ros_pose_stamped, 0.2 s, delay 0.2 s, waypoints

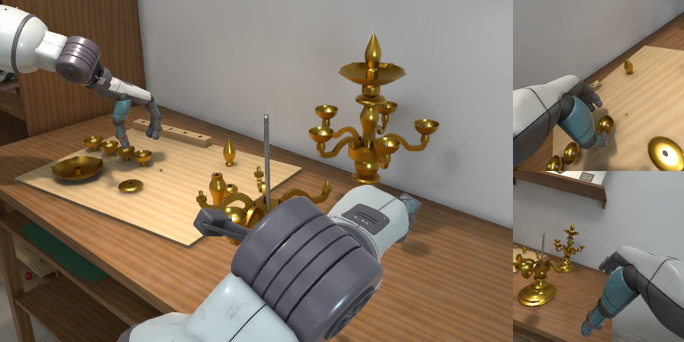R 603 -497 277, 29 43 -86, 88 23 41, 119, tips 21 -14 152, 30 130 154, 6 130 155. L 689 463 94, 3 0 -100, -97 -24 -3, 62, tips 21 -17 154, 34 -99 155, 9 -99 155. Base. Camera 236 -939 664, 44 79 -42, 86 -50 -3
right_pose: {position: {x: 0.6025, y: -0.4972, z: 0.2772}, orientation: {x: -0.559, y: -0.785, z: -0.268, w: 0.008}}
right_gripper: {position: 0.1190}
right_thumb: {thumb_x: 0.0213, thumb_y: -0.0136, thumb_z: 0.1519}
right_index: {index_x: 0.0299, index_y: 0.1296, index_z: 0.1536}
right_middle: {middle_x: 0.0057, middle_y: 0.1303, middle_z: 0.1545}
left_pose: {position: {x: 0.6892, y: 0.4629, z: 0.0943}, orientation: {x: -0.789, y: 0.615, z: -0.013, w: 0.011}}
left_gripper: {position: 0.0617}
left_thumb: {thumb_x: 0.0213, thumb_y: -0.0167, thumb_z: 0.1536}
left_index: {index_x: 0.0338, index_y: -0.0990, index_z: 0.1552}
left_middle: {middle_x: 0.0085, middle_y: -0.0987, middle_z: 0.1548}
base: {forward: 0.0000, left: 0.0000, turn_left: 0.000}

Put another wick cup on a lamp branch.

right_pose: {position: {x: 0.6026, y: -0.4975, z: 0.2773}, orientation: {x: -0.559, y: -0.785, z: -0.268, w: 0.008}}
right_thumb: {thumb_x: 0.0212, thumb_y: -0.0135, thumb_z: 0.1519}
right_index: {index_x: 0.0300, index_y: 0.1295, index_z: 0.1536}
right_middle: {middle_x: 0.0057, middle_y: 0.1302, middle_z: 0.1545}
left_pose: {position: {x: 0.6912, y: 0.4674, z: 0.0698}, orientation: {x: -0.790, y: 0.613, z: -0.012, w: 0.013}}
left_gripper: {position: 0.0612}
left_thumb: {thumb_x: 0.0208, thumb_y: -0.0169, thumb_z: 0.1536}
left_index: {index_x: 0.0338, index_y: -0.0992, index_z: 0.1552}
base: {forward: 0.0003, left: -0.0003, turn_left: -0.001}
